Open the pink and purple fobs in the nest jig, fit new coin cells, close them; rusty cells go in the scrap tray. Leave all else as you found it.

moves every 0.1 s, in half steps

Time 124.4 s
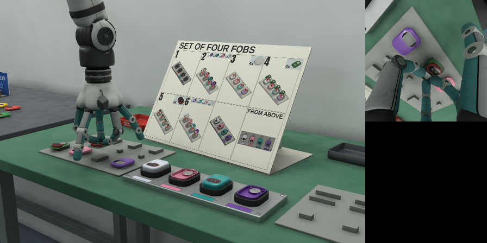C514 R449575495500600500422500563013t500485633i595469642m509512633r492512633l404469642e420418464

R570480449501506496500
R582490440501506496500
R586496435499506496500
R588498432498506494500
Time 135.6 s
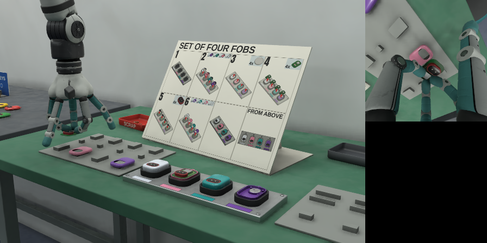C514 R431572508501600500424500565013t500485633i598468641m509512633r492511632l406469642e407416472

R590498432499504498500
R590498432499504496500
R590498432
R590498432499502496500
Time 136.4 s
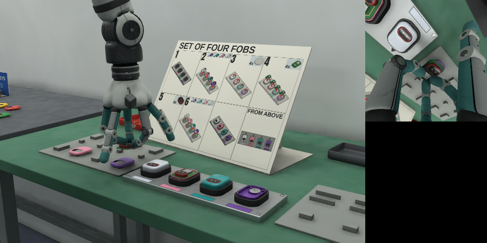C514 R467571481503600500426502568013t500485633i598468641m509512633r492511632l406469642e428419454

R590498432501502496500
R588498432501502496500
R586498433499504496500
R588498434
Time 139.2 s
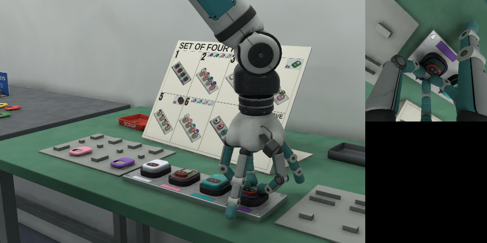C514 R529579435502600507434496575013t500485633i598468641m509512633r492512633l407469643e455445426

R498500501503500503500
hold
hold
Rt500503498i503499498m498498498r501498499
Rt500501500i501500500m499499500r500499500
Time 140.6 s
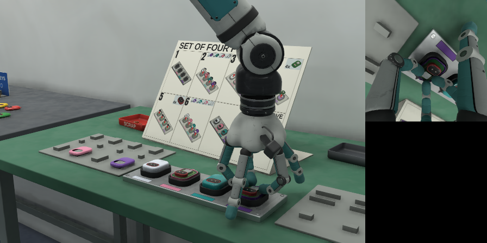C514 R529579436501600508434495575022t500481632i596469643m512515633r490515633l406469642e455445426

R497494499
R499488498t500498501i507498495m500502500l494498497
R499482498t500501500i518494486m499500499r500499499l481494487
R497480499t500503498i517494487m497497498r501497498l485495489
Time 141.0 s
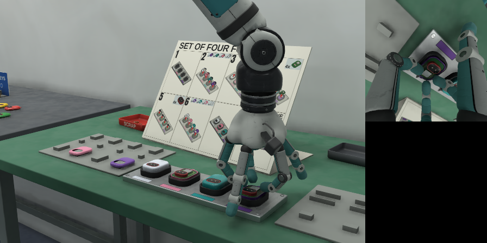C514 R529577436501600508434495575024t500479633i599468641m512517633r489515633l398467638e455444426

Rt500502500i514495489m499498500r499500500l489497491
R498494501t500501499m499499499r501499499
Rt500500501m500500501r499502501l495498495
Rr500501501l497499497
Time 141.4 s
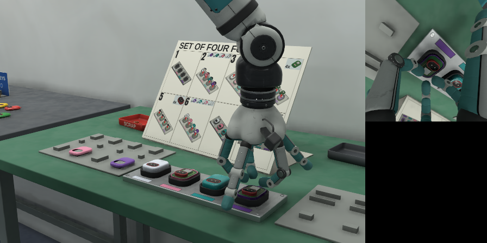C514 R529576436501600508434495575020t500481632i611464631m511515632r490514632l390464631e454443426

hold
Rl497499497
R496498499
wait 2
R493486504m500501500r499501500
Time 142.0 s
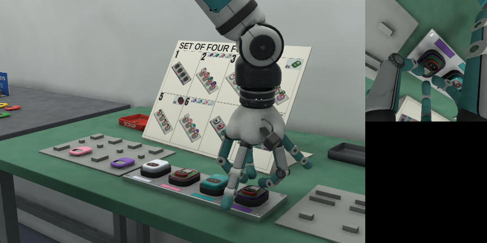C514 R529576436501600508434495575021t500481633i611464631m511515633r489515633l388464630e454443426

R486476509t500496500m502503500r497503500
R465476524500498500500t500493500m504506500r495506500
R445484538498496501500t500490500m506508500r494508500
R426490551498494501500t500491500m506508500r494508500
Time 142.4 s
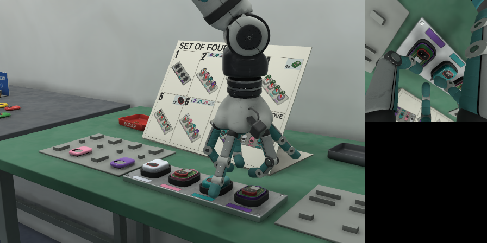C514 R522572441501600507433496574034t500474633i611464631m515520633r485520633l388464630e450436428

R416496560498494501500t500494500r496506500
R411498562498494501500
R411498562498494501500
R411498562498494501500
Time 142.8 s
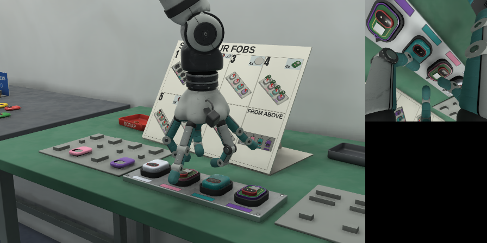C514 R504571454501600505430497571047t500468633i611464631m518525633r481526633l388464630e443427436

R411498564
R411498564501494502500
R411498562501494502500
R411498562498494501500
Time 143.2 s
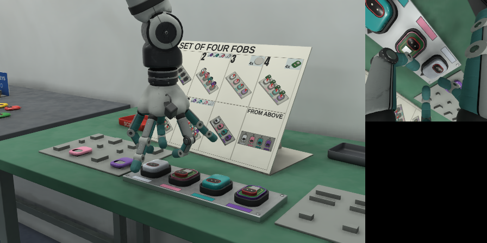C514 R485571468500600505427497569048t500468633i611464631m519526633r481526633l388464630e436421445

R411498562498494501500
R411498562499494503500
R412498561499494503500
R412498561501494502500
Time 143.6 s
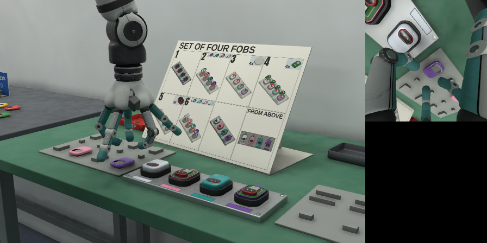C514 R468571480500600503425498566048t500468633i611464631m519526633r481526633l388464630e427418455

R412498561501494502500
R411498562498494501500
R412500561498494501500
R414506561501494502500
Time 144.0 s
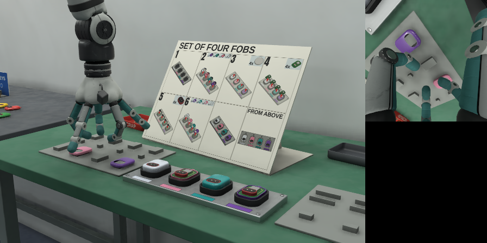C514 R446571495500600501421499562048t500468633i611464631m519526633r481526633l388464630e417416464

R421512556501496502500
R438522543501496502500
R458532528
R479532513
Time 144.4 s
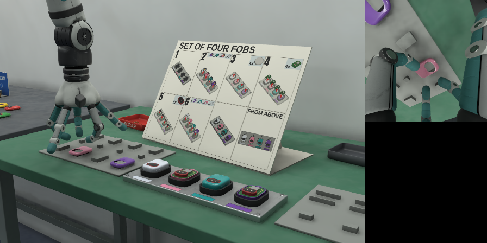C514 R433575505499600501420499560048t500468633i611464631m519526633r481526633l388464630e411419473

R493524504
hold
R501502497
hold
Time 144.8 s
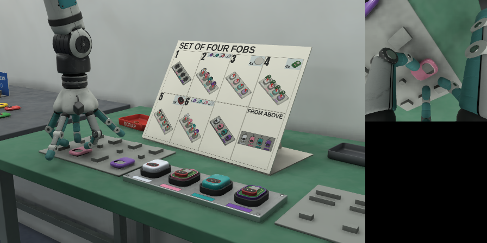C514 R432580506499600501420498560048t500468633i611464631m519526633r481526633l388464630e412422475

hold
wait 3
R501500497
hold
R501498497
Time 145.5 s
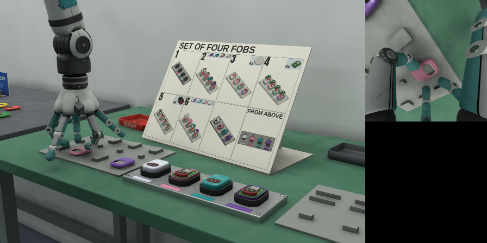C514 R432580506499600501420498560048t500468633i611464631m519526633r481526633l388464630e412422475

hold
hold
R500506500
R500514500
R500514500
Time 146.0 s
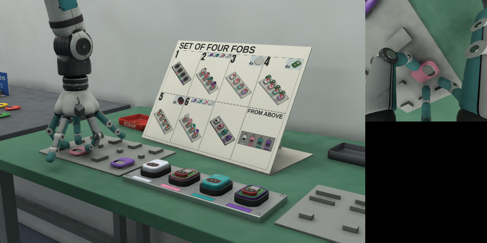C514 R432581506499600501420498560048t500468633i611464631m519526633r481526633l388464630e413423476

R499510498
hold
hold
hold
Rt500503500m498497500r502497500l499500499
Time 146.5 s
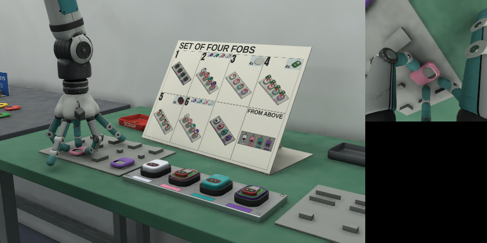C514 R432583506499600501420498560048t500468633i611464631m519526633r481526633l388464630e413424477

Rt500506500m496494500r504494500
Rt500509500m496494500r506492500
Rt500508500r503496500
Rt500503498m499498498r501498498
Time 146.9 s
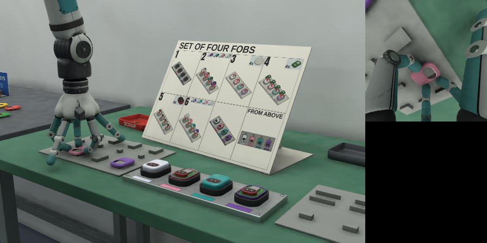C514 R432583506499600501420498560039t500473634i611464631m516523634r484523635l389464631e413424477

Rt500504497i499500501m498497497r502497497l501500501
Ri497501503l503501502
R499498498i496501504l504501503
R499494498i496501503l503501503
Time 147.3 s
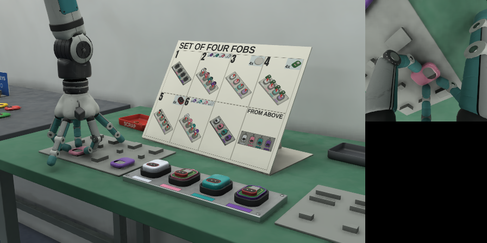C514 R432583506499600501420498560040t500473633i610464632m517523634r484523634l391465633e413424477

R501488497i497501502l506502505
R501482497
R499478498i501500499l503501502
R500482500
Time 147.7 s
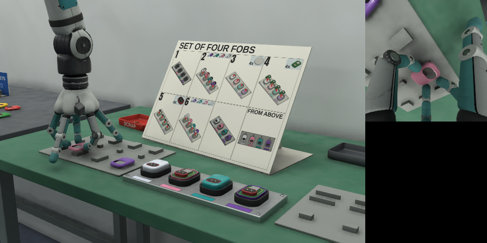C514 R432580506499600501420498560039t500473633i602467638m516523634r484523633l397467638e412422475

R500490500l501500500
Rl502501501
Rr501497498l503501502
hold
R501492497
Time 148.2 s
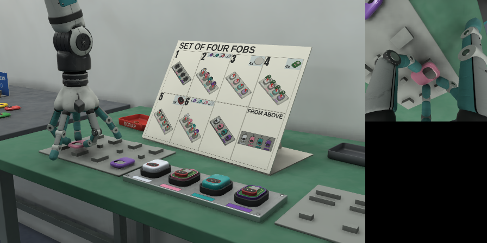C514 R432578506499600501420498560039t500473633i601467639m516523633r484523633l400468639e412421474

R503482495
R517472486
R537468470
R557474455498502501500
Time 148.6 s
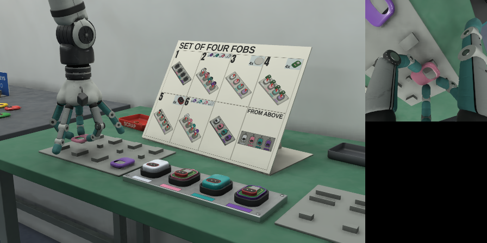C514 R436573503499600501420498560040t500473633i601467639m516523633r484523633l400468640e412417470

R572484444
R581492437
R582498434
R582500434499500498500
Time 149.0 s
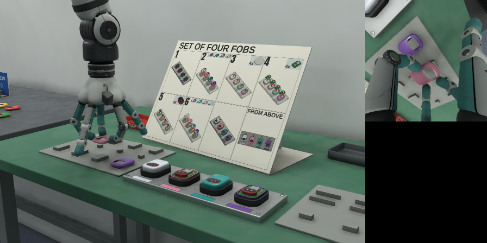C514 R453572490498600501420498560040t500473634i601467639m516523633r484523633l400468640e421417461

R582498434
R582498434
R582500434
R580498435
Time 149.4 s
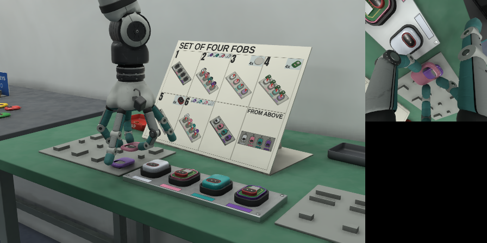C514 R471572476498600501420498560040t500473634i601467639m516523633r484523633l401468640e430419452

R580498435
R581498437
R579500437497500497500
R567504445
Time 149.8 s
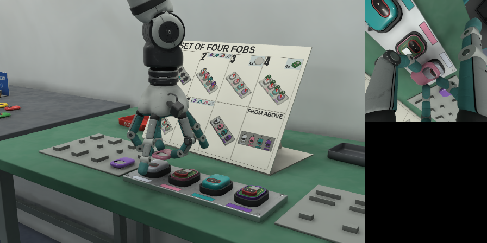C514 R489572462499600500420499560040t500473634i601467639m516523633r484523633l401468640e438423443

R551510456
R533516473
R515518487
R501514497
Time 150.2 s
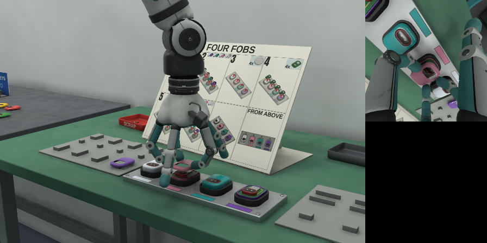C514 R497575456499600500420500560040t500473634i601467639m516523633r484523633l401468640e443428440

hold
hold
R497498499
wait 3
R496498499
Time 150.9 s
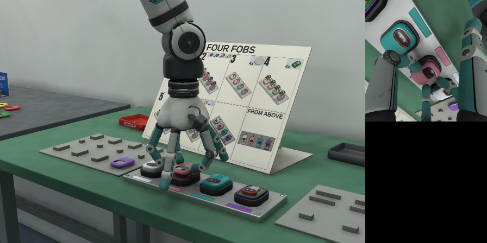C514 R497576456500600499420500560040t500473634i601467639m516523633r484523633l401468640e443428440

hold
hold
hold
R497502499
R497508499502500499500
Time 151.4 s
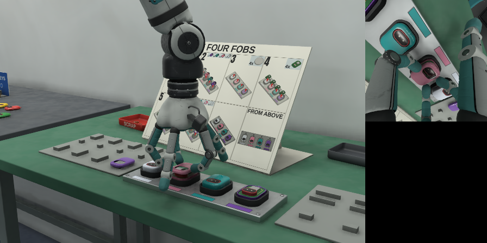C514 R496577456500600499420500560040t500473634i601467639m516523633r484523633l401468640e443429440

R497510499
R498506501
R498502501
R497502499
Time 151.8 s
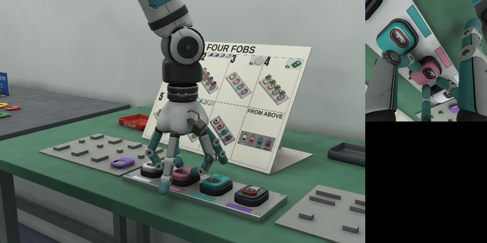C514 R496578456500600500420500560040t500473634i601467639m516523633r484523633l401468640e444430441

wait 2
Rt500503498i503499497m499498499r501498499
Rt500501500i501500499m500499500r500499500
Rt500499500i501500500m500501500r500501500
Rr499501500
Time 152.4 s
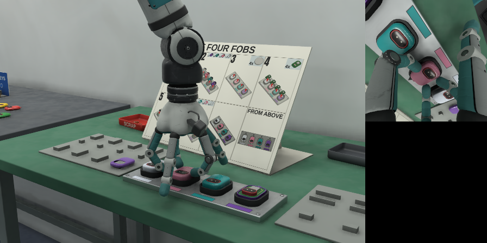C514 R496579456500600500420500560040t500472633i599468641m516523633r484523633l401468640e444430441

Rt500499500m501501500
Rt500498500m501502500r499502500
Rt500496500i499500501m502503500r498503500
Rt500494501i504498497m503503501r498503501l496499497
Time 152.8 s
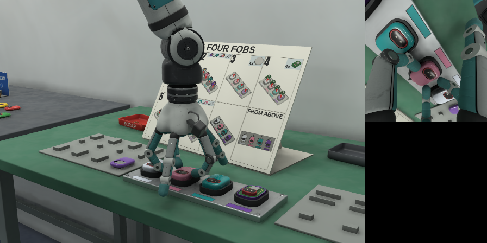C514 R496579456500600500420500560046t500469633i601467639m518525633r482526633l400468640e444430441

Rt500497501i508497494l491497494
Rl490497492
Ri507498494l492497493
R497494499i506498494
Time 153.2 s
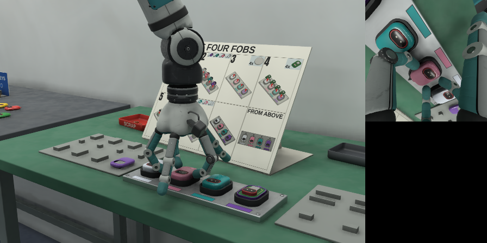C514 R496579456500600500420500560050t500467634i609465633m520527634r481527634l392465634e444430441

R497490499i504499497
R499484498i504499496
R500482500
R498486501i502499498
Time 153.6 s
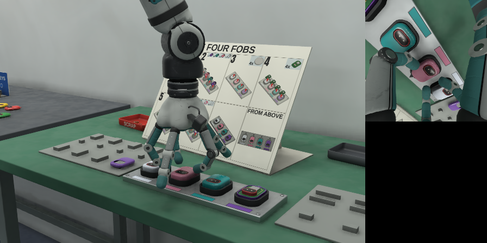C514 R497576456500600500420500560050t500467634i612464630m520527634r481527634l392465634e443428440

hold
hold
hold
R494490502t500501500m499499500r500499500l495498495
R487480506t500503499i498501502m498498499r501497499l496499497
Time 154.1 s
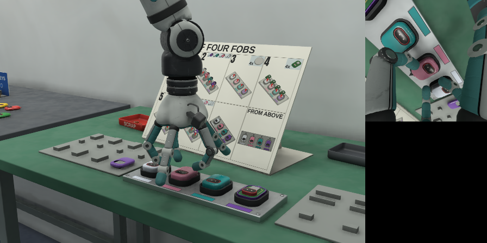C514 R496574457500600500420500560049t500468634i613463629m519526634r481527634l392465633e442427440

R471478520t500501500i500501500m500499500r500499500l495499495
R453482536t500502499i499501501m499498499r501498499l497499497
R434488550501498502500t500504497i495501504m498497498r502497498l503501502
R422494558t500505497i494501505m497497498r503497498l506502505
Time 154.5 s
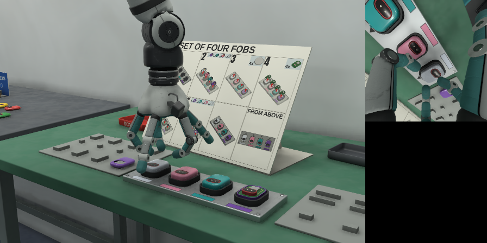C514 R485571465499600500420499560042t500471632i609465632m518524633r482524633l390464632e437422444

R417498562t500498500i502499498m501502500r499502500l498499498
R417500562
R421506561
R427514555503500501500m501501500
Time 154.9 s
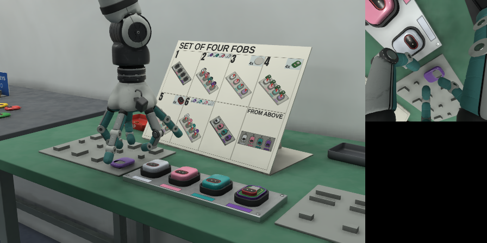C514 R469572477500600500420500560047t500469633i612464630m519526633r481526633l388463630e429419453

R446524540t500499500
R464532526
R483530512501500502500
R494522502
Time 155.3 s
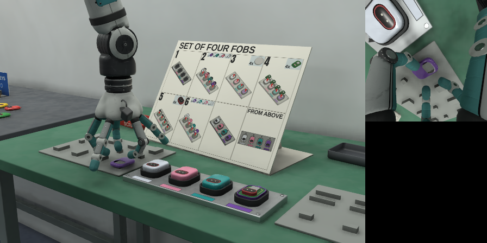C514 R461578484499600501420499560048t500468633i612463629m519526633r481526633l387463629e428422460

R499510498
hold
hold
R499506498
R500512500500502500500
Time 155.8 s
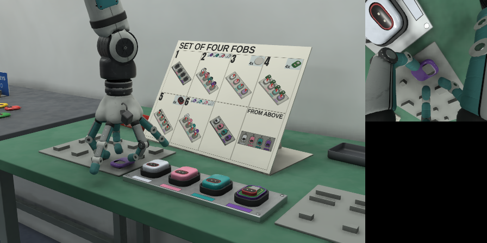C514 R461581484499600501420498560048t500468633i612463629m519526633r481526633l387463629e430424460

R500514500
R500510500
hold
hold
